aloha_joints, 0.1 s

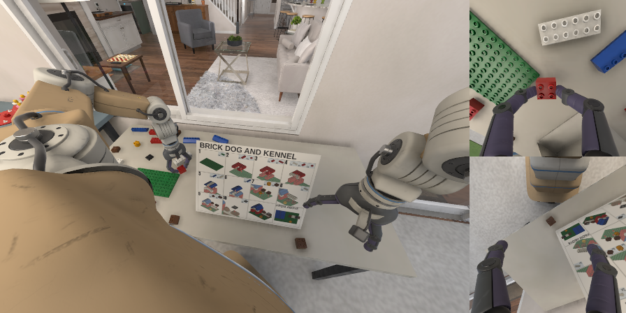R joints 115 -3 -106 95 -71 22 99, 344 -40 243, 0 0 -100, 0 100 0, 126, tips 0 -74 146, 0 74 147. L joints 87 85 -118 100 -58 -6 -87, 247 542 54, 0 1 -100, 98 -19 0, 24, tips 0 19 145, 0 -22 146. Torso joints 492. Base. Head 42 48. Camera 80 56 639, 49 44 -75, 67 -74 0
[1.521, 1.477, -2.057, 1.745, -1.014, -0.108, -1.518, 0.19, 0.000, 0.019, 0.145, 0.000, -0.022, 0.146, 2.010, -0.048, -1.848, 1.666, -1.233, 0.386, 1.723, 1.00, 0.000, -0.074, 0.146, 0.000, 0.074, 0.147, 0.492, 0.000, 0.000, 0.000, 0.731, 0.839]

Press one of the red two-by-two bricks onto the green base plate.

[1.480, 1.636, -2.050, 1.879, -0.998, -0.168, -1.299, 0.08, 0.000, -0.010, 0.131, 0.000, 0.022, 0.121, 2.010, -0.049, -1.848, 1.665, -1.233, 0.385, 1.722, 1.00, 0.000, -0.074, 0.146, 0.000, 0.074, 0.147, 0.492, 0.000, 0.000, 0.000, 0.729, 0.839]
